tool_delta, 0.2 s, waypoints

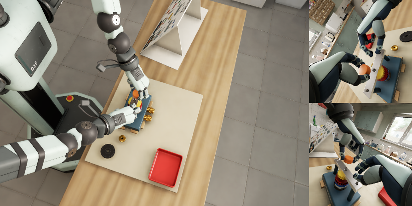R -46 792 354, 18 80 57, 93 -32 16, 7, tips 13 31 103, 20 51 105, 5 51 105, -8 34 54. L -20 781 412, -1 100 -1, -69 0 72, 25, tips 12 -20 104, 21 -58 105, 5 -57 105, -9 -37 47. Base. Camera 936, 5 90 43, 100 -5 0

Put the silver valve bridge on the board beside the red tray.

R513507506509484517532t500482502i500515500m500514501r500500501 L455503508500500495485t502483495i498510497m500507497r500500500 B500500500
